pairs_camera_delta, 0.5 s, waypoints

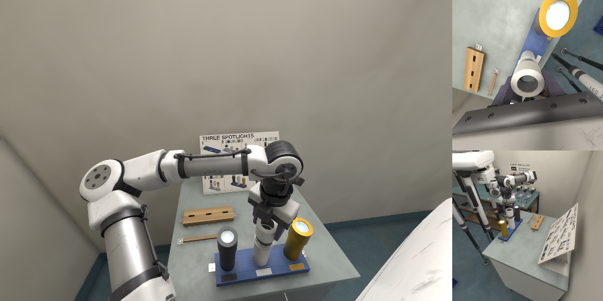R 113 212 418, 1 86 52, 71 36 -61, 57. Base. Camera 1486, 0 -86 -51

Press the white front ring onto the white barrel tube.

position x=+0 y=+22 z=+13 rotation rx=+0.0 ry=-0.4 rz=+0.3 grip=-10 | base forward=+0 left=+0 turn_left=+0.0
